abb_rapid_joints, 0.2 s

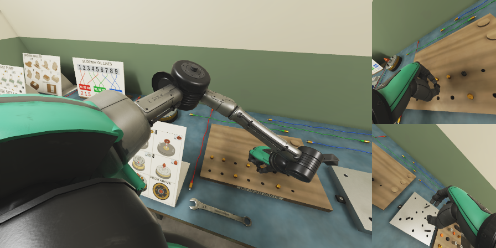R joints 70 47 -41 75 74 -81 -12, 601 -302 307, 1 0 -100, 87 50 1, 31, tips 15 23 124, 24 70 125, 6 70 125, -10 40 66, -21 39 60. L joints 91 17 -112 96 58 -92 133, 467 54 81, 1 1 -100, -67 -74 -1, 2, tips 15 -34 124, 16 -58 125, 7 -44 66, -9 -40 58, -21 -39 53. Torso joints 372. Base. Head 43 40. Camera 71 57 558, 54 52 -66, 69 -73 -2
T_ROB_R: MoveAbsJ [70.4,47.2,-40.6,75.5,73.6,-80.7,-12.5], vmax, fine, tool0;
T_ROB_R: g_MoveTo 31.4;
T_ROB_R: Set_thumb [14.6,23.3,124.4];
T_ROB_R: Set_index [23.7,69.5,125.1];
T_ROB_R: Set_middle [5.9,69.9,124.9];
T_ROB_R: Set_ring [-9.9,40.4,65.7];
T_ROB_R: Set_little [-21.4,38.6,59.8];
T_ROB_L: MoveAbsJ [90.7,16.8,-112.4,96.2,58.1,-92.5,133.4], vmax, fine, tool0;
T_ROB_L: g_MoveTo 1.9;
T_ROB_L: Set_thumb [15.1,-34.5,124.0];
T_ROB_L: Set_index [15.8,-58.3,125.2];
T_ROB_L: Set_middle [6.5,-44.3,66.2];
T_ROB_L: Set_ring [-9.5,-39.7,58.3];
T_ROB_L: Set_little [-21.0,-39.1,53.0];
Set_torso [371.9];
Set_base [0.0,0.0,0.0];
Set_head [43.4,40.4];

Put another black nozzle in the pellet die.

T_ROB_R: MoveAbsJ [70.4,47.2,-40.6,75.5,73.6,-80.8,-12.5], vmax, fine, tool0;
T_ROB_R: Set_thumb [14.5,23.4,123.7];
T_ROB_R: Set_ring [-10.0,40.4,65.7];
T_ROB_R: Set_little [-21.1,38.6,59.9];
T_ROB_L: MoveAbsJ [95.5,28.0,-115.4,102.5,55.8,-86.6,125.8], vmax, fine, tool0;
T_ROB_L: g_MoveTo 0.0;
T_ROB_L: Set_thumb [16.1,-45.2,120.2];
T_ROB_L: Set_index [17.2,-47.6,121.3];
T_ROB_L: Set_middle [6.5,-44.3,65.0];
T_ROB_L: Set_ring [-9.5,-40.7,57.2];
T_ROB_L: Set_little [-21.0,-40.1,51.8];
